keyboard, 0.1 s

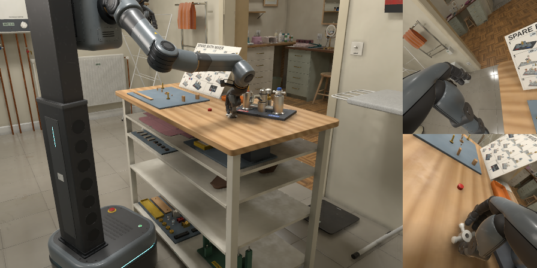R 132 416 1450, -1 100 -1, -17 1 98, 37, tips 16 19 124, 26 71 124, 6 73 124, -13 42 57. L -315 71 2123, 0 100 0, -47 0 -88, 96, tips 17 13 122, 29 -106 123, 6 -107 125, -18 -107 121. Base. Camera 1288, 0 34 94, 100 1 0

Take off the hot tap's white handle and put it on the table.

R> r14 z26 thumb 0 -5 0 index 1 4 0 middle 0 5 0
